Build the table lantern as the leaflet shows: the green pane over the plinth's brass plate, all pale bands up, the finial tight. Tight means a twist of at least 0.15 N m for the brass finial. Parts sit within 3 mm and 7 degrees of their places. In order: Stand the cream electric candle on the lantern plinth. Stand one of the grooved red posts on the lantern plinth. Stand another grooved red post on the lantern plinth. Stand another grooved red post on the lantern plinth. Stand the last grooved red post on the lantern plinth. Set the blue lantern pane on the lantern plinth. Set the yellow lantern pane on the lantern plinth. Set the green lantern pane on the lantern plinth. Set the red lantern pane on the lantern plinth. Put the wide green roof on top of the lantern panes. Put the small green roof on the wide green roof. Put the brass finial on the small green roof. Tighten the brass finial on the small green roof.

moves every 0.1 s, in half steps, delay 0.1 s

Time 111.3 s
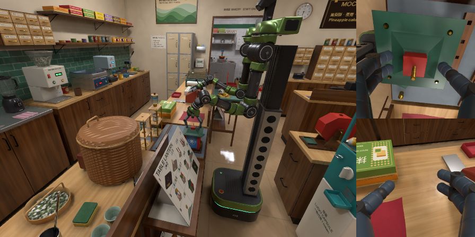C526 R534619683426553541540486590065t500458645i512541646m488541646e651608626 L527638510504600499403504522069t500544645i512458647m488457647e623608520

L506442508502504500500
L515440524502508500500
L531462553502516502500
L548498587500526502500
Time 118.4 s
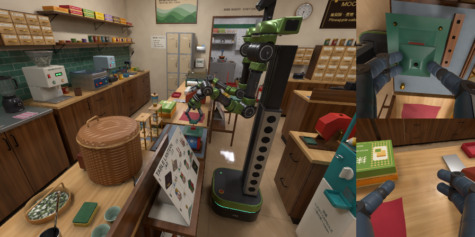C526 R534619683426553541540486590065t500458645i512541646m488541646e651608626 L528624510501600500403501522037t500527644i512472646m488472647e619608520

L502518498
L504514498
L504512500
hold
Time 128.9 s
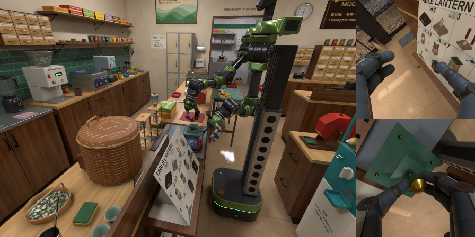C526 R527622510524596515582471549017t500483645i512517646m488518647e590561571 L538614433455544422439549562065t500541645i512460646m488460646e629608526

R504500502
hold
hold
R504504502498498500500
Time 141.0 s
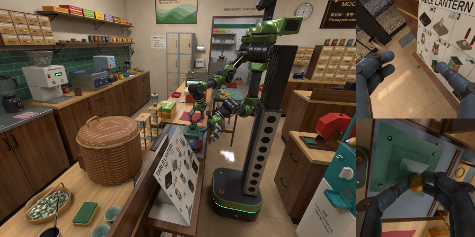C526 R528627510471596499405471493017t500482645i512517646m488517646e589558570 L538614433455544422439549562065t500541645i512460646m488460646e629608526

R502500496498646498500
R500498496498646500500
R498498498498646500500
R498498500498644500500
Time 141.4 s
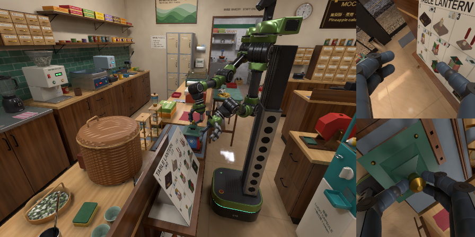C526 R528627509479596520430471566018t500482645i512517646m488517646e589558570 L538614433455544422439549562065t500541645i512460646m488460646e629608526

R498498500498644500500
R498498502498644502500
R498498502500642502500
R498498502500622502500
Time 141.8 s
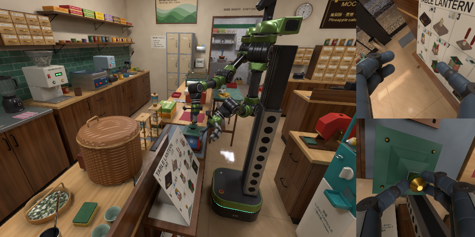C526 R528627509501596529501471596018t500482645i512517646m488517646e589559570 L538614433455544422439549562065t500541645i512460646m488460646e629608526

R500498500498596502500
R502498500498560502500
hold
R504498502
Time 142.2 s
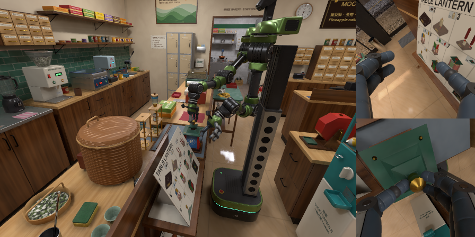C526 R527627509515596524549472583018t500482645i512517646m488517646e589560571 L538614433455544422439549562065t500541645i512460646m488460646e629608526

hold
hold
R504498502502486500500t500507498i500494498m500494498
R506498502502468500500t500502499i500498499m500498499
R508498502502432500500t500499500i500501500m500501500
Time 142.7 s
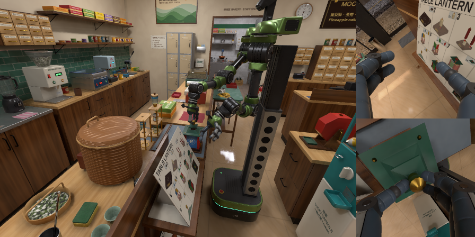C526 R527627509515596524549472582018t500482645i512517646m488517646e590560571 L538614433455544422439549562065t500541645i512460646m488460646e629608526

R508498502500398500500t500498500i500502500m500502500
R508498502500374500500t500497500i500503500m500503500
R508496502500362500500
R510496502500360500500
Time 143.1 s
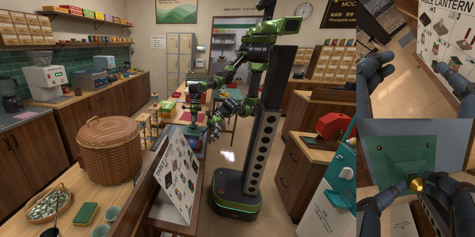C526 R528627509501596529506471595023t500479645i512520646m488519647e590560571 L538614433455544422439549562065t500541645i512460646m488460646e629608526

R510496504498358498500
R510498504498360498500
R508498506500360498500m500501500
R506498508500360500500
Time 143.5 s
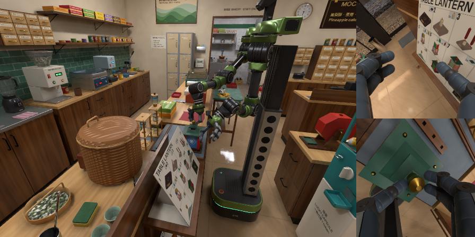C526 R528627509480596521435471570026t500478645i512521646m488521646e590560571 L538614433455544422439549562065t500541645i512460646m488460646e629608526

R506498508500360500500
R504498508500360498500
R504498508502360498500
R504496508502360498500
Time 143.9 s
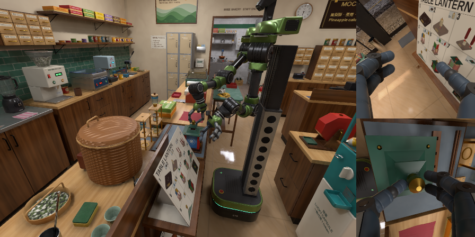C526 R528627510470595500405470503026t500478645i512521646m488521647e590560571 L538614433455544422439549562065t500541645i512460646m488460646e629608526

R502496508502360500500
R502498508500360500500
R502498506500360500500
R500498506502360500500
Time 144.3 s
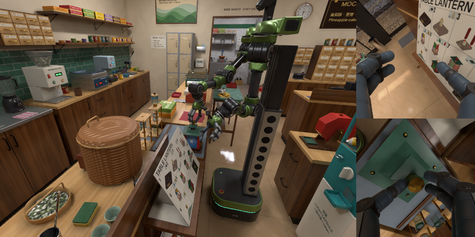C526 R528627510479596479431470434026t500478645i512521646m488521647e589560571 L538614433455544422439549562065t500541645i512460646m488460646e629608526

R500498504502360500500
R498498504502358500500
R500498502502358500500t500501500
R498498502502358500500
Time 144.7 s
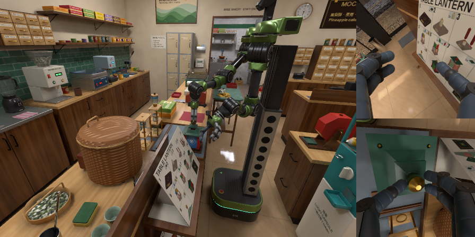C526 R527627510500596471500471404026t500478645i512521646m488521647e589559570 L538614433455544422439549562065t500541645i512460646m488460646e629608526

R500498500500360502500
R500498500500360502500
R500498498500360502500
R500498498500360502500
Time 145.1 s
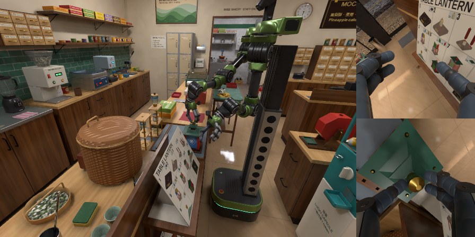C526 R527627510522596480569470433026t500478645i512521646m488521647e589559570 L538614433455544422439549562065t500541645i512460646m488460646e629608526

R500498496500360502500
R502498496500360502500
R504498496498364502500
R504498498498390502500
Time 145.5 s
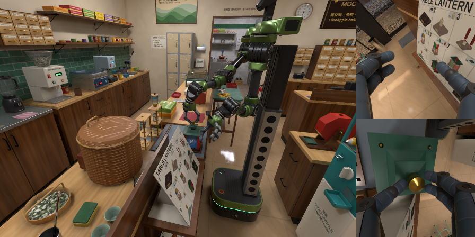C526 R527627510529596502595470503026t500478645i512521646m488521647e589559570 L538614433455544422439549562065t500541645i512460646m488460646e629608526

R502498500498424502500
R502498502500458500500
hold
R502498502500494500500t500499500i500501500
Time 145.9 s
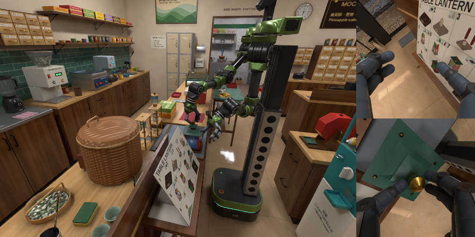C526 R527627509524596515582471550025t500479645i512521646m488521647e589560570 L538614433455544422439549562065t500541645i512460646m488460646e629608526

R504498502
hold
hold
Rt500499500
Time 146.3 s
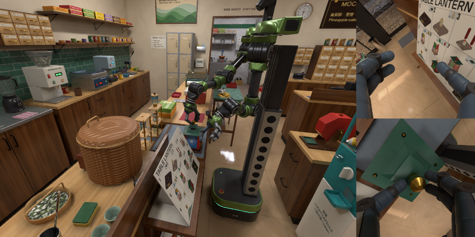C526 R527627509524596516580471552027t500478645i512522647m488521647e589559570 L538614433455544422439549562065t500541645i512460646m488460646e629608526

Rt500504501i500495500m500495500
R504498504500502500500
R504496504500504500500t500504500i500495500m500495500
R504496504500506500500t500501500i500495500m500495500
R504496504500506500500t500504498i500498499m500498499
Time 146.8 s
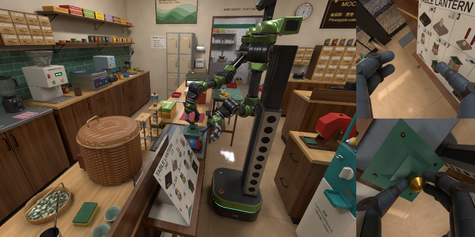C526 R527627509524596516581471552021t500480646i512518647m488518647e589560570 L538614433455544422439549562065t500541645i512460646m488460646e629608526

R504496504500506500500t500508497i500496498m500496498
R502498504500518500500t500513495i500494497m500493497
R502498504500538500500t500512496i500493497m500492497
R502498506500570500500i500492497
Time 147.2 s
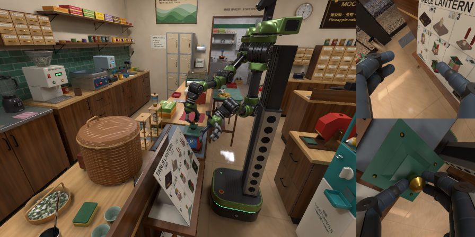C526 R527627510525596515583471548018t500482645i512517646m488517646e590560571 L538614433455544422439549562065t500541645i512460646m488460646e629608526

R504500508500602500500
R504500510500628502500
R504500510500640502500t500510497
R504500508500644502500
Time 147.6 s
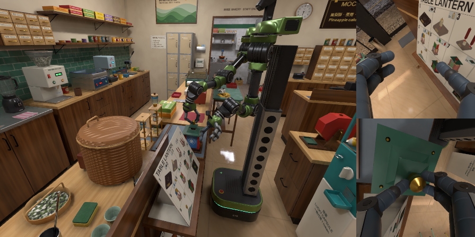C526 R527627510530596501595470503018t500482645i512517646m488517646e589560571 L538614433455544422439549562065t500541645i512460646m488460646e629608526

R506500508502644500500
R506500508502646500500
R508498506502646500500
R510498506502646500500
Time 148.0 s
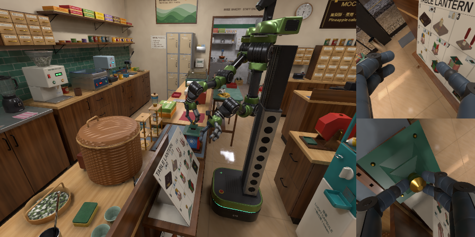C526 R527627510521596479567471432018t500482645i512517646m488517646e589560571 L538614433455544422439549562065t500541645i512460646m488460646e629608526

R510498504500644500500
R510498504500644500500
R510498502500644500500
R510498502500646500500
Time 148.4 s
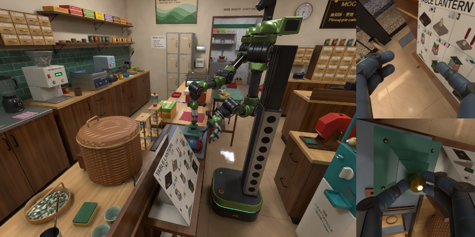C526 R528627510498596471495471405018t500482645i512517646m488517646e590560571 L538614433455544422439549562065t500541645i512460646m488460646e629608526

R508498500500646498500
R508498498500646498500
R506498498500644498500
R506498498500644500500
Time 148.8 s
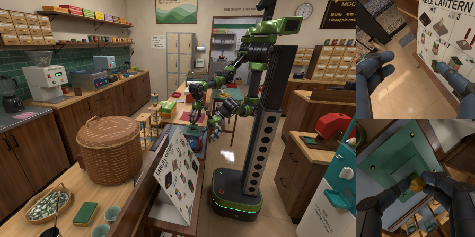C526 R528627510477596481426471439018t500482645i512517646m488517646e589560570 L538614433455544422439549562065t500541645i512460646m488460646e629608526

R504498498500646500500
R504498498498646500500
R502498498498646500500
R500498498498646500500
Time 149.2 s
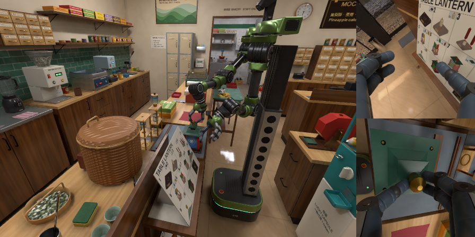C526 R528627510471596504405471512018t500482645i512517646m488517646e589559570 L538614433455544422439549562065t500541645i512460646m488460646e629608526

R500498498498646500500
R500498498498646500500
R498498500498644500500
R498498500500644502500
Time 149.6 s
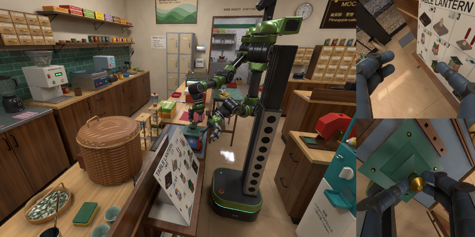C526 R528627510484596524445471578018t500482645i512517646m488517646e589560570 L538614433455544422439549562065t500541645i512460646m488460646e629608526

R498498502500644502500
R498498500498632502500
R500498502498612502500
R500498502498578502500
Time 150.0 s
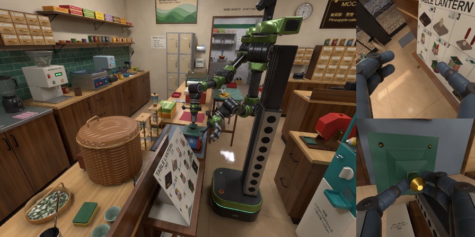C526 R528627510506596529519470594018t500482645i512517646m488517646e589560571 L538614433455544422439549562065t500541645i512460646m488460646e629608526

R502498502500544502500
hold
hold
hold
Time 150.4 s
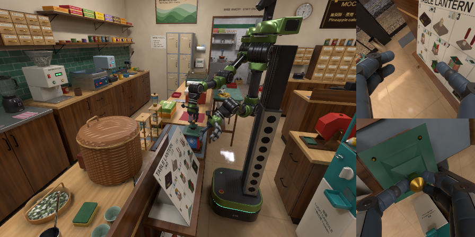C526 R527628509515596525550471582018t500482645i512517646m488517646e590560571 L538614433455544422439549562065t500541645i512460646m488460646e629608526

R504498502500500500500
R504498502500498500500t500507498i500494499m500494498
R504498502500486500500t500502499i500498499m500498499
R506498502500468500500t500499500i500501500m500501500
R508498502500432500500t500498500i500502500m500502500
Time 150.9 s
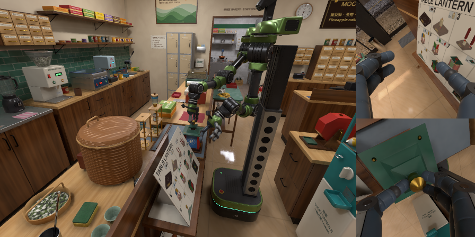C526 R527628509514596525549471582018t500482645i512518646m488517646e590560571 L538614433455544422439549562065t500541645i512460646m488460646e629608526

R508496502500398498500t500497500i500503500m500503500
R508496502500374498500
R508496502498364498500i500501500m500502500
R510496502498360498500
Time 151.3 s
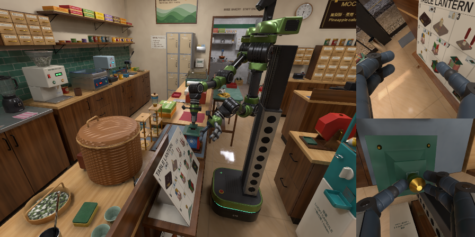C526 R528627510502596529505470595025t500478645i512521646m488520646e589560571 L538614433455544422439549562065t500541645i512460646m488460646e629608526

R510498504498360498500
R508498506500360500500
R508498506500360500500
R508498506500360498500
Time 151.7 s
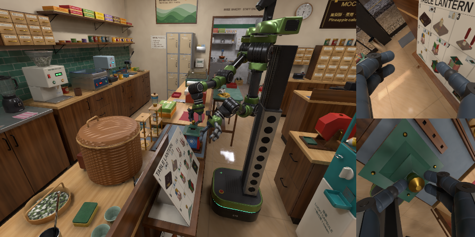C526 R528627510480596522435471571026t500478645i512521646m488521646e589560571 L538614433455544422439549562065t500541645i512460646m488460646e629608526

R506496506500360498500
R506496508500360498500
R504498508500360498500
R504498510500360498500
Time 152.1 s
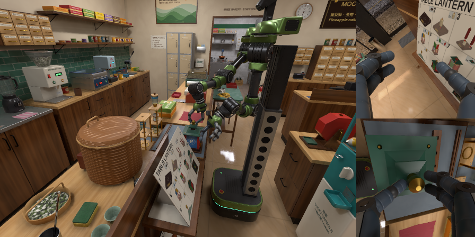C526 R528627510471596501404471503026t500478645i512521646m488521646e589559570 L538614433455544422439549562065t500541645i512460646m488460646e629608526

R502498508502360500500
R502498508502360500500
R502498506502360500500
R500498506502360500500
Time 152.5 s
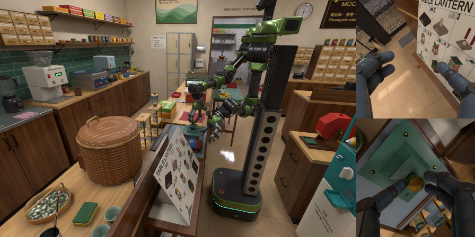C526 R528627510479596480431471433026t500478645i512521646m488521646e589559570 L538614433455544422439549562065t500541645i512460646m488460646e629608526

R500498504502360500500
R500498504500360500500
R500498502502364500500
R500498502502390500500
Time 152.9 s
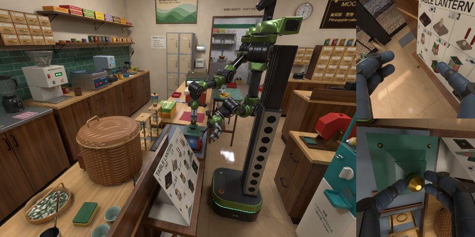C526 R527627510500596471499471404026t500478645i512521646m488521646e589559570 L538614433455544422439549562065t500541645i512460646m488460646e629608526

R500498502502422502500
R502498502500458502500
Rt500499500i500501500m500501500
R504498502500494500500
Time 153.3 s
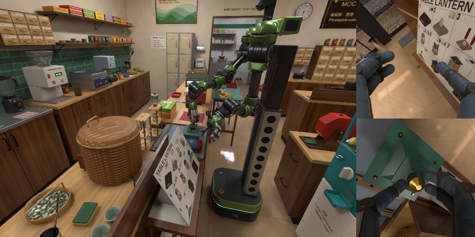C526 R527627511514596476547472417026t500478645i512521646m488521646e589559570 L538614433455544422439549562065t500541645i512460646m488460646e629608526

hold
R504496502
hold
Rt500505500i500495500m500495500
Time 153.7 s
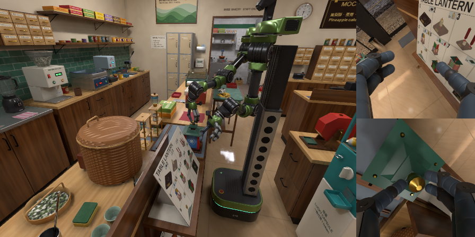C526 R527627511515596476550472418028t500477645i512522646m488522647e589559570 L538614433455544422439549562065t500541645i512460646m488460646e629608526

R504498504498504500500
Ri500495500m500495500
R504498504500506500500t500499500i500495500m500495500
R504498504500506500500t500504499i500497499m500497499
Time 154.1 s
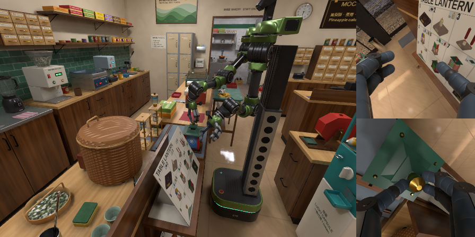C526 R527627511515596475548471417021t500480646i512518647m488518647e589560570 L538614433455544422439549562065t500541645i512460646m488460646e629608526

R504498502500506500500t500514494i500491496m500490496
R504500502500518502500t500523490i500485494m500485494
R504500504500538502500t500524489i500483493m500482493
R506500504500568500500
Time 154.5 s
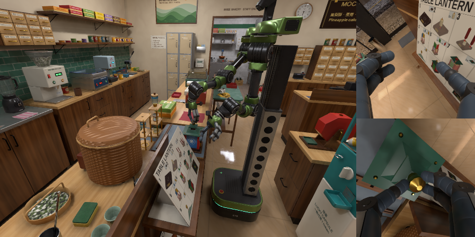C526 R527627511513596475543472414017t500483644i512516646m488516646e589560570 L538614433455544422439549562065t500541645i512460646m488460646e629608526

R508502504500596500500i500482492m500482492
R510502502500618500500t500521490
R510502502500628500500
R510502500500632500500
